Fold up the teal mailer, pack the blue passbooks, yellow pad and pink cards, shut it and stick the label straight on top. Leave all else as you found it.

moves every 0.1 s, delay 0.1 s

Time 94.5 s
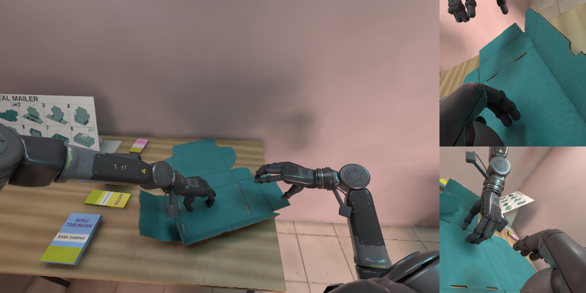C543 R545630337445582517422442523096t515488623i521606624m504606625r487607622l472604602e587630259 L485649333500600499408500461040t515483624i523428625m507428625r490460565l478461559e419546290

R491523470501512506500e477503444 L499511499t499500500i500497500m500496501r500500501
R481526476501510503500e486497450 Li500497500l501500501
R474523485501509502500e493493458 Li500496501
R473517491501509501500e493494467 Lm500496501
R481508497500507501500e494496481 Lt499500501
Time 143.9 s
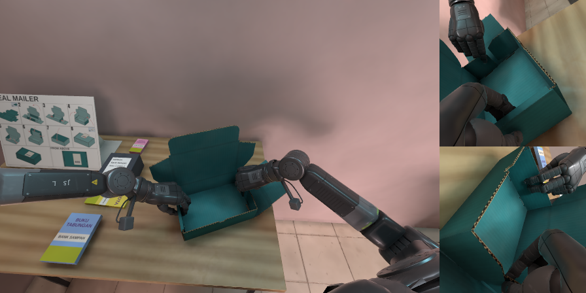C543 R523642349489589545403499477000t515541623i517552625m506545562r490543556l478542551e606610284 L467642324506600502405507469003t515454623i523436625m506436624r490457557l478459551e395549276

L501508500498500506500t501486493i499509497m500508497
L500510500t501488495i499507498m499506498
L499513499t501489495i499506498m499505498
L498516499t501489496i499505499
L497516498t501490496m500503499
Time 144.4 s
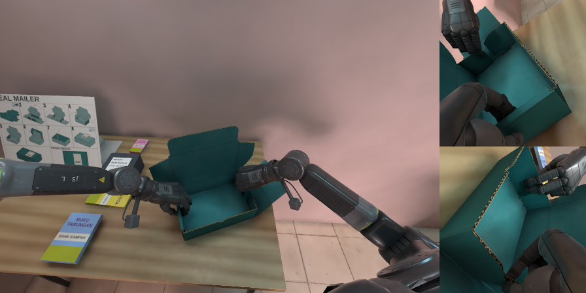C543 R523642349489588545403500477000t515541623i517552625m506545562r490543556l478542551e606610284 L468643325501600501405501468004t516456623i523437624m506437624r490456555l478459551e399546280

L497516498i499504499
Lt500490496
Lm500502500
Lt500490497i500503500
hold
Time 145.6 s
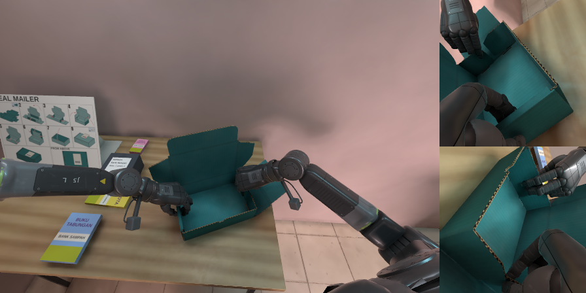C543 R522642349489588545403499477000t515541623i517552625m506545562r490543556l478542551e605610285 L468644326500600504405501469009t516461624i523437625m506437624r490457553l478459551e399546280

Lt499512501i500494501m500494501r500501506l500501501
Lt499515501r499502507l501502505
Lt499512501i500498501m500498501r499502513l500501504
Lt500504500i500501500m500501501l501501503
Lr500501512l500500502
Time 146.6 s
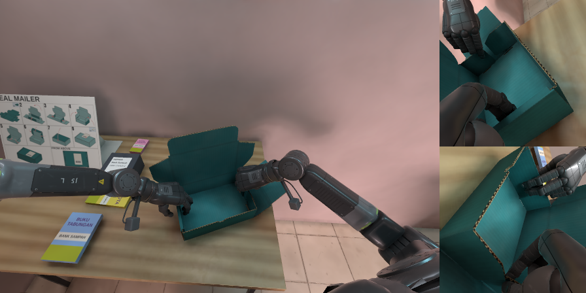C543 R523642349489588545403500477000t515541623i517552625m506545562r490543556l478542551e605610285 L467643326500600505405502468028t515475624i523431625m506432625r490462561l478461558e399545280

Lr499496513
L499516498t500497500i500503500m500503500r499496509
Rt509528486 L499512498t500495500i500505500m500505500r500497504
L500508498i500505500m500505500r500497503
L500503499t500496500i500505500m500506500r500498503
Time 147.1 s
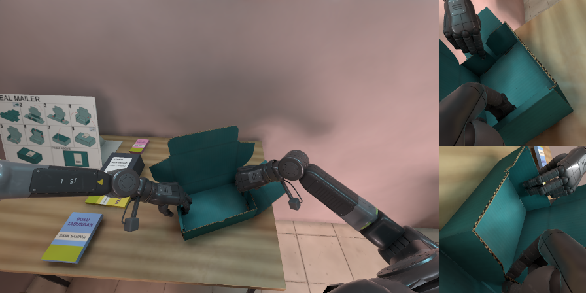C543 R523642349489588545403500477000t515541623i517552625m506545562r490543556l478542551e606610285 L467643326501600505405502468023t515472624i523434625m506434626r490461563l478461559e399545280

L501499499t500496500i500500499m500500499
L500498498t500496500i500499500m500499499
L499499498498500499500t500496500
Lt500496500
Lt500496500
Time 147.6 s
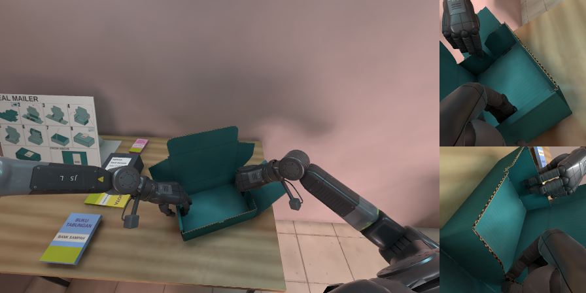C543 R523642349489589545403499477000t515541623i517552625m506545562r490543556l478542551e606610284 L467642324501600501405501468016t515466624i524435626m506435625r490460566l478461560e399545279

L499500499500500499500t500496500
L499500500500500498500t500496500
Lt499496500
L498500500t499496500
L498500499501500499500t500497499i500504499m500502500
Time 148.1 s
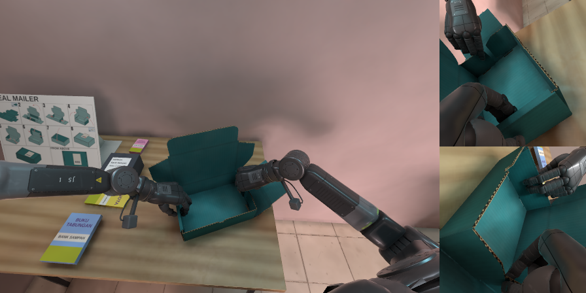C543 R523642349489589545403499477000t515541623i517552625m506545562r490543556l478542551e606610284 L467642324503600500405503468010t515460624i524435626m506435625r490459566l478461560e398546278

Lt502487495i499510498m500508498r500500498l501500498
Lt503477488i498515495m499513495r500500497
L499500500t504472485i497517494m499515493l501500497
Lr500500497
Lm499514494r500500497l501500498
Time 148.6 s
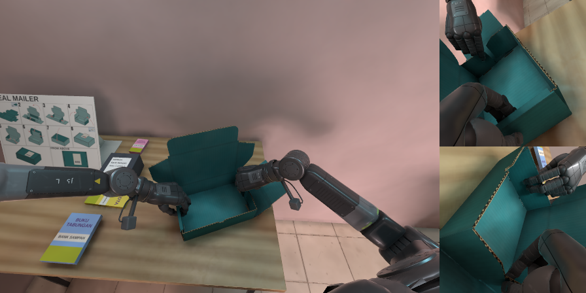C543 R523642349489589545403499477000t515541623i517552625m506545562r490543556l478542551e606610284 L467642324504600501405504468003t515456623i523437625m506437625r490459563l479461557e397547278

Lr500500497l501500498
Lr500500497l500500498
hold
Lt504473486r500499497l500500498
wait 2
L499502500499500502500t504476488i499515495m500513495r499499498l500499498
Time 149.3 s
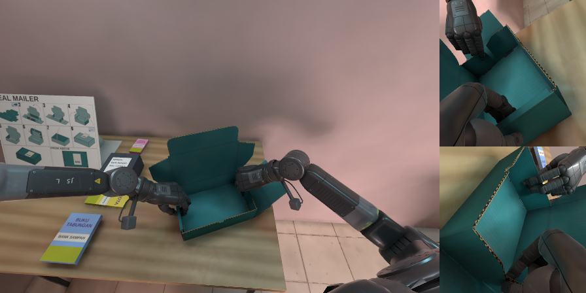C543 R523642349489589545403499477000t515541623i517552625m506545562r490543556l478542551e606610284 L467642324504600501405504468003t515456623i523437625m505438625r490459558l479460553e397547278

L499505500499500504500t503478489i499514495m500512495
L499508500t503479490i499513495m500511495
L499511499499500502500t502480491i498512496m500510496r500498499l500499499
L498513499t502481492i498511497
L497515499t503480491l500499500
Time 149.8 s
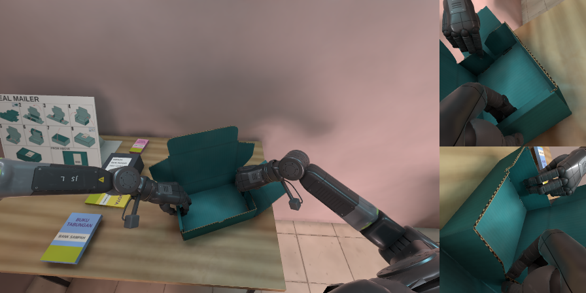C543 R523642349489588545403499477000t515541623i517552625m506545562r490543556l478542551e606610284 L467643325501600501405501468003t515457623i523438625m506438624r490457556l478459551e399546280

L497515499m499509497
Lt502481491m499508497
hold
Lt502481492i499510497
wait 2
Lt501490497i499505499m500504499
Lt500499500i499500500m500501500
Lt500501500i500499500m500499500
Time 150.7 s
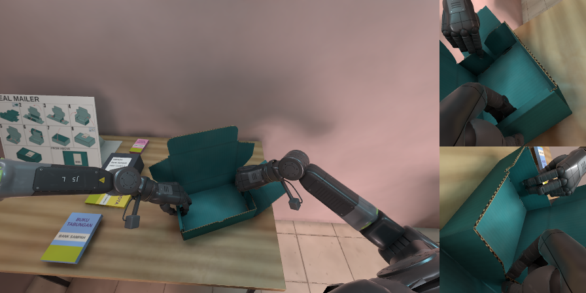C543 R522642349489588545403499477000t515541623i517552625m506545562r490543556l478542551e605610285 L467643326501600502405501468004t515458624i524439625m506439624r490456555l478458551e399546280

Lt500501499i500498500m500498500
Lt500501499i500498500m500497500r500500501
Lt500501499i500497500m500497500
Lt500509500i500497500m500496501r500501504l501501503
Lt499511500i500499500r500502510l500501503
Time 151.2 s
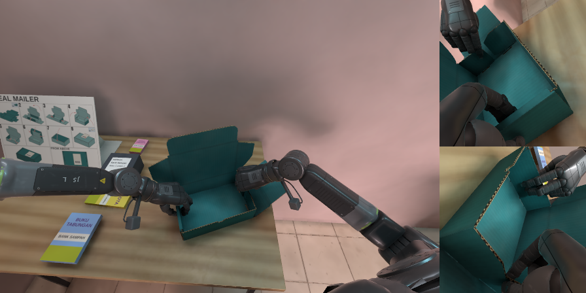C543 R522642349489588545403499477000t515541623i517552625m506545562r490543556l478542551e605610284 L467644326500600503405501468012t516462623i523435625m506435624r490457553l478458551e399545280

Lt500509501m500500501l501502506
R499503500499500499500 Lt500504501r500503512l500501504
Lr499501514l500500503
R499503501 Lr499500514l501500502
Lr499498513l501500502
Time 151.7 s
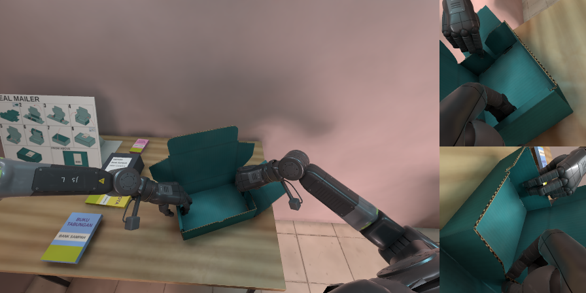C543 R523642349489588545403500477000t515541623i517552625m506545562r490543556l478542551e605610285 L467643326500600504405501468022t515472625i523435625m506434625r490462561l478460557e400545280

Lr500497512
Lr500496512
Ll500501501
Lr499496511
Lt500496500i500503500m500502500r500498506
Lt500494500i500505500m500504500r500499502l501500500
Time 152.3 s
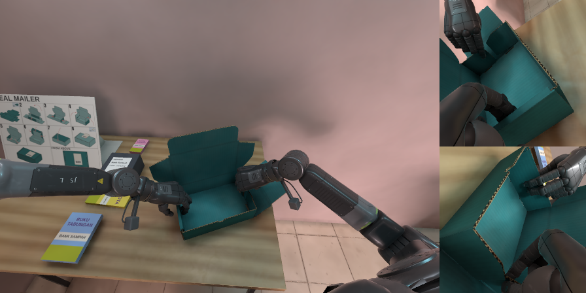C543 R522642349489588545403500477000t515541623i517552625m506545562r490543556l478542551e605610285 L467643326501600504405502468022t515472625i523435625m506434625r490461566l478461559e399545280

L499514497i500505500m500504500r500499501
Lt500495500i500499500m500505500r500500502
L497511496t500495500i500498500m500505500
L497510496t500495500m500499500
Lt500495500
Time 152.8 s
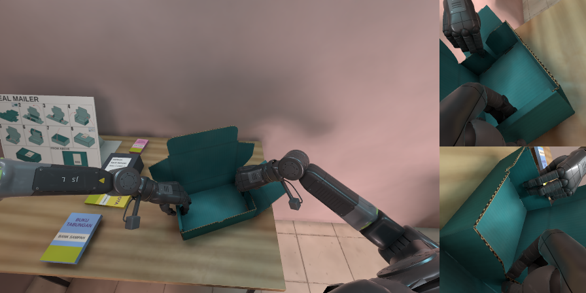C543 R522642349489589545403500477000t515541623i517552625m506545562r490543556l478542551e605610284 L467643326500600503405501468012t515465625i524437626m506439626r490460562l479461559e399545280

L497510496t500495500
Li500501500m500501500
Lt500493497i500505499m500504499r500500503
Lt501487494i499508498m500508497r500499500l500500498
Lt502482492i499509497m499509496r500499498l501500497
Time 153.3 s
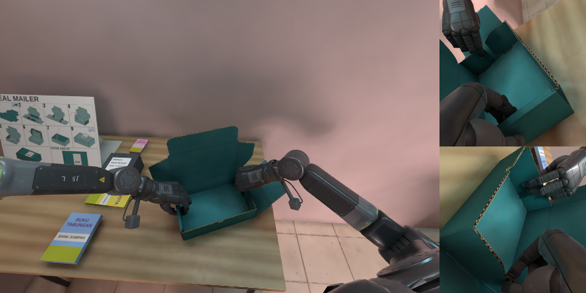C543 R522642349489589545403500477000t515541623i517552625m506545562r490543556l478542551e605610284 L467643326500600503405501468007t515460625i524437626m506438626r490459562l479461559e400545280

Lt502483493r500499498
L497509496t502483493m499508497r500499498l501499497
Rt505515494i503485493 Li499507498r500499498
Rt501500500i500499500 Ll500500498
Rt500499500i499501500 Ll500500498
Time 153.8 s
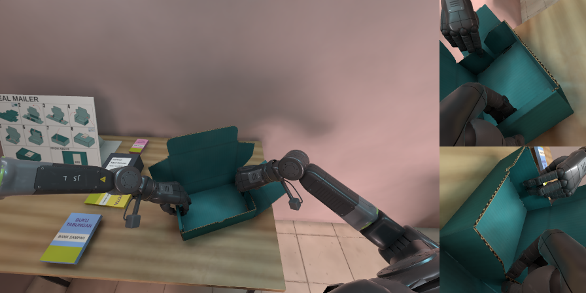C543 R522642349489589545403500477000t515541623i517552625m506545562r490543556l478542551e605610284 L467643326499600502405500468004t515459624i524440625m506440625r490455559l479460555e400545280

Rt500499500i498501500
Rt500499499i499502499 Ll500499498
Rt500498500i500502500
Rt500491500i499510500m500499504r500498503l500499503
R499499500t500490501i499511500r500497504 Lr500501499l500499499
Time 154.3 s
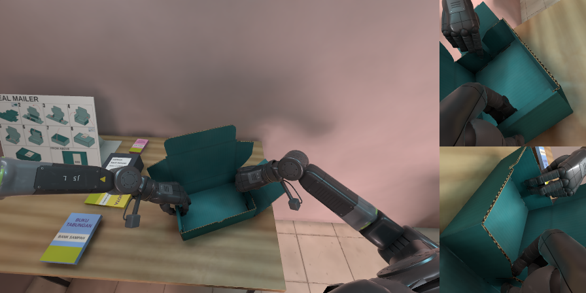C543 R522642349489589544403500477000t515537623i516555625m507545562r490543556l478542551e605610284 L467643325500600501405500468004t515459624i524440625m506440624r490455558l479460552e400545280

Rt500493501i499508500m500499508r500498507l501498506
Rm500500504l500499504
Rr500499503l500500503
Rm500500502r500500502l500500502
R500492498r500500502
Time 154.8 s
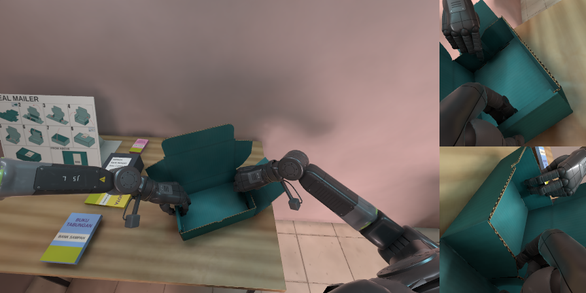C543 R523642349489589544403500477011t515529625i515565625m507544569r490540563l478540557e605610284 L467643325500600501405500468004t515460624i524440625m506440624r490456557l478459552e400546280

R501479494
R502466490m500500502r500500502l501500501
R503462488m500500502
R507461491496499500500m500500502
R513461495490498501500m499500502l500499501
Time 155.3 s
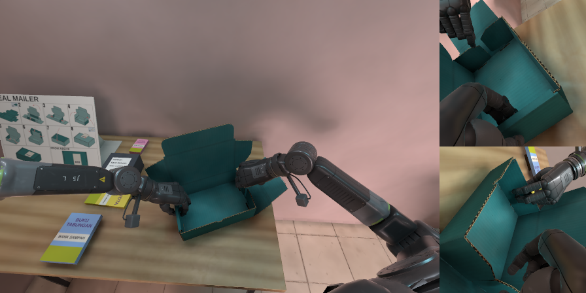C543 R524630345489589544403500477011t515528625i515565625m507543573r490540566l479540559e609606285 L467643325500600501405500468004t515460624i524440625m506440624r490456557l478459552e400546280

R521465503483497502500
R529471510476496504500
R534476514471494505500
R536477516470494505500
R528482513476495504500
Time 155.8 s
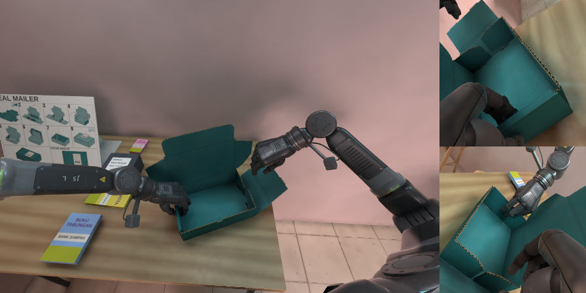C543 R536616347482598511405486472011t515528625i515565625m506543574r490540566l478539560e611596293 L467643325500600501405500468004t515460624i524440625m506441624r490456557l478459552e400546280

R515490507486497502500
hold
hold
hold
hold
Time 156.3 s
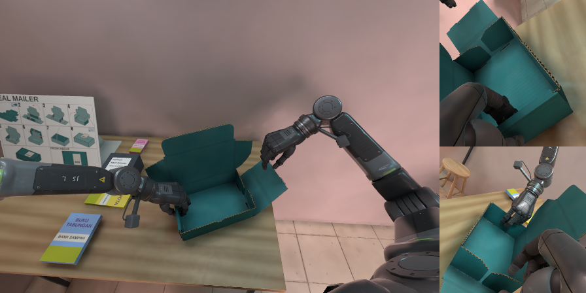C543 R542613348480598494406479472011t515528625i515565625m506543574r490540566l478539560e609594299 L467643325500600501405500468004t515460624i524440625m506441624r490456557l478459551e399546280

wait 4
Rt500499500i500502501m500500501
Rt500490501i500511502m500501509
Rt500476502i502525502m499514534
Rt501469500i505532499m498544547
Rt500470497i506526497m499558538
Ri506516497m501542516
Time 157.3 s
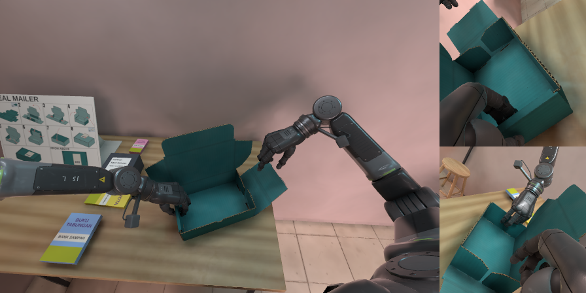C543 R542613349480598494406479472052t515507627i517590628m505557609r490540566l478539560e608594299 L467643325500600501405500468004t515460624i524440625m506441624r490456557l478459551e399546280

Ri504507498m502522501
Rm502510499
Rm501507500
Rt500501500i500498500m500496500
R504501501499500502500t500507501i500493500m500488500
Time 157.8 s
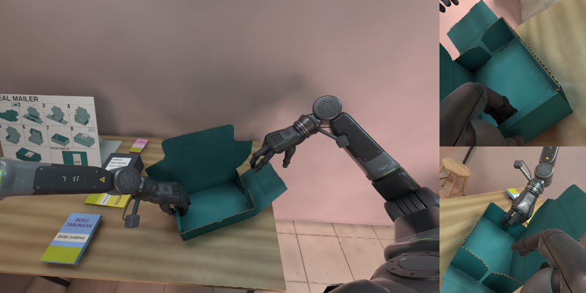C543 R542613349480598494406479472096t515488623i523603625m506605625r490540566l478539560e609594299 L467643325500600501405500468004t515460624i524440625m506441624r490456557l478459551e399546280

R509503503499500504500t500512501i500490500m500488500
R514505504498501506500t500515501m500488500
R514505505499501506500t500512500i501491499m500488500 Lt503482493m500506498r500501499l500499499
R514505505498501506500t500512500i500489500m500488500
R514504505498500506500t500512500i500489500m500488500
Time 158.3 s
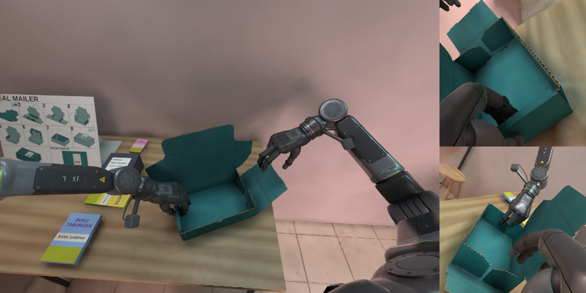C543 R546615350473596492408472473070t515504625i523590626m506588625r490540566l478539560e610595297 L467643325500600501405500468004t515460624i524440625m506441624r490456557l478459551e399546280

R514505505498500506500t500511500i500489500m500495500
R514505505499500507500t500503500i500495500m500495500
R513505505498500506500t500502500i500496500
R514505504498501506500m500499500
R514505505498501506500t501511498i500494499m500495499r500500498l501501498
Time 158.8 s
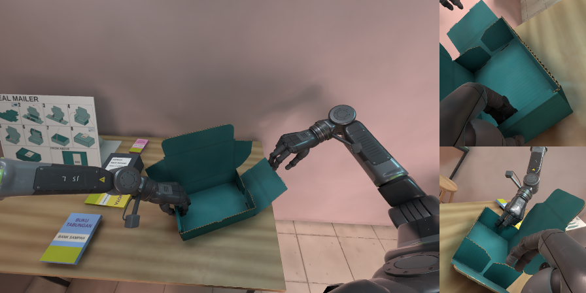C543 R553617352463592489411461475046t515516625i524577626m506576625r490540566l478539560e610596295 L467643325500600501405500468004t515460624i524440625m506441624r490456556l478458551e399546280

R514505504498501506500t500501500i500499500m500499500r500500499l501500500
R513505505498500506500t500499500m500501500
R513506505498500506500t500496501m500502501r500500501l500500501
R508513504499500504500t500499500i500501500
R503521501
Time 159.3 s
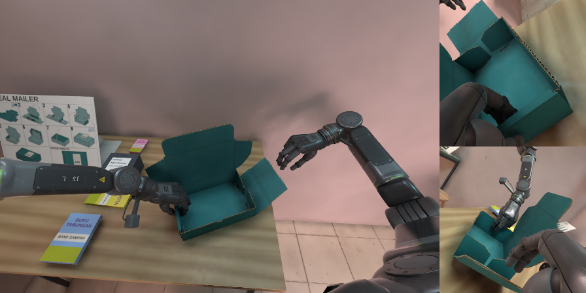C543 R559620355453587487416451477042t515518624i524575625m506575625r490540566l479539560e608598296 L467643325500600501405500468004t515460624i524440625m506441624r490456556l478458551e399546280

R499526499
R498527499
R498526500
R498524500
R498515500
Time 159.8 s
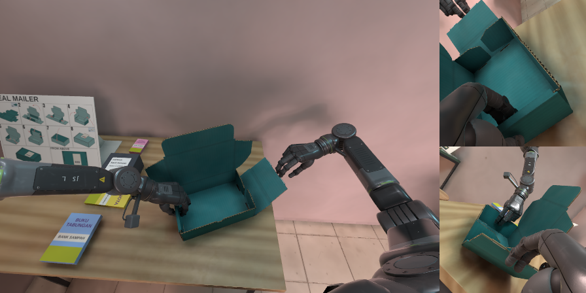C543 R560631355452587486416450477042t515518624i524575625m506575626r490540566l479539560e606602295 L467643325500600501405500468004t515460624i524440625m506441624r490456556l478458551e399546280

R499507499
hold
hold
hold
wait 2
R499498500
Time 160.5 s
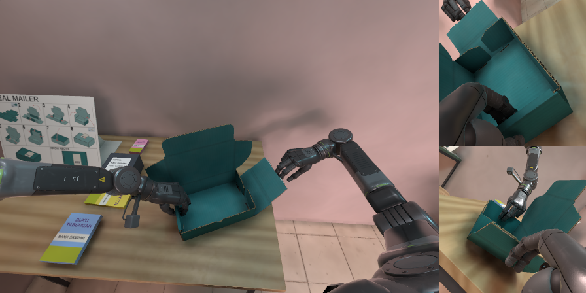C543 R560635355452587487416450477042t515518624i524575625m506575626r490540566l479539560e604603295 L467643325500600501405500468004t515460624i524440625m506441624r490456556l478458551e399546280

hold
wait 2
L499508497
L500508497
L501508498
L502508498
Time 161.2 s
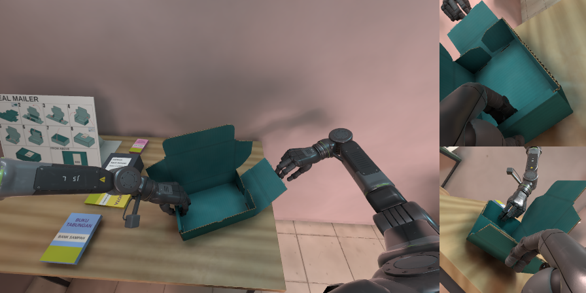C543 R560635355452587487416450477042t515518624i524575625m506575626r490540566l479539560e605603295 L467643325500600501405500468004t515460624i524441625m506441624r490456556l478458551e400546280

hold
hold
hold
R490500499500499500500
R480499498
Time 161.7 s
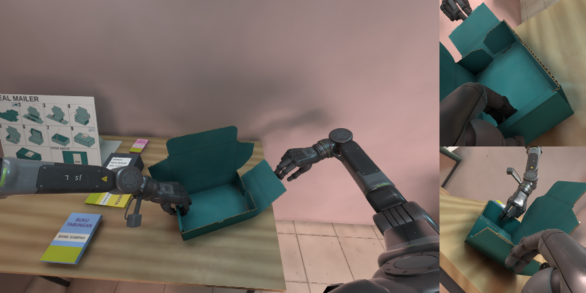C543 R560635355452587487416450477042t515518624i524575625m506575626r490540566l479539560e605603295 L468644326499600501405500468004t515461624i524441625m506441624r490456556l478458551e401545280

R473493496500498500500
R473486494500498500500
R473482492500498500500m500501499
R472484491
R470487490500498500500
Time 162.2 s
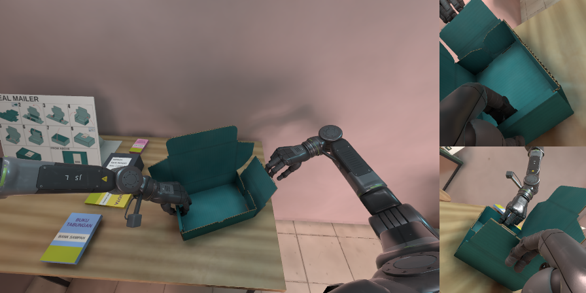C543 R548630352453587485417450475042t515518624i524575625m506575625r490540566l479539560e603605295 L468644325499600501405500468004t515461624i524441625m506441624r490456556l478458551e401545280

R469491490
R468494490500498501500e495505500
R468498490
R468502490500498500500m500501501
R468506490500498498500
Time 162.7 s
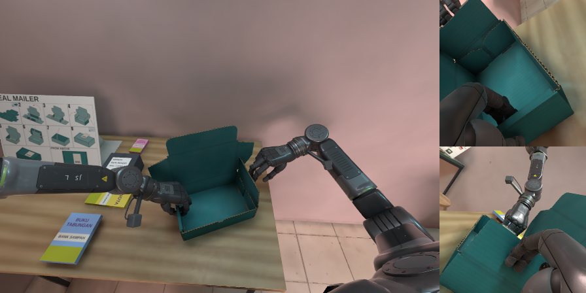C543 R534627347453587484418450472042t515518624i524575625m506575625r490540566l479539560e601607295 L468643326499600501405500468004t515461624i524441625m506442624r490456556l478458551e401545280

R470511491502499495500
R474516492504500491500
R480518494505500485500
R487517496506500480500i500503500
R494516498508500476500i500502500m501502501
